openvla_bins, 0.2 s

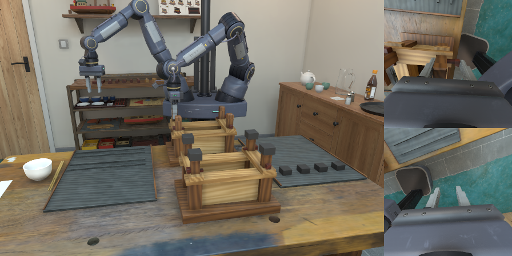R -486 -190 1372, 0 94 33, -100 -1 4, 40. L -86 -65 1327, 0 94 33, -17 -33 93, 60. Base. Camera 562, 0 -94 -34

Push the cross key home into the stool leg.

128 128 128 128 128 128 93 129 129 125 128 128 128 103 128 128 128
